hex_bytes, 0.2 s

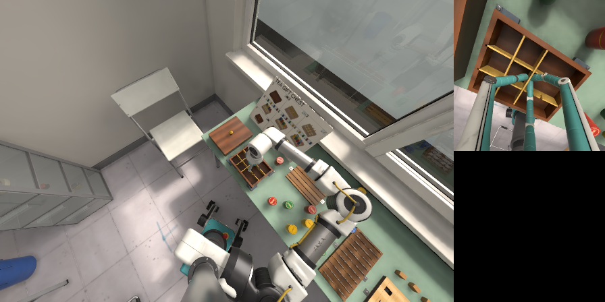R 141 877 248, 3 100 0, 61 -2 -79, 4, tips 0 -10 199, 5 5 199, -6 5 198. Base. Camera 907, 0 93 36, 100 0 0

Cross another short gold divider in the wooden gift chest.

800800800800800800F388007F87F480D8007FF800800800800800800
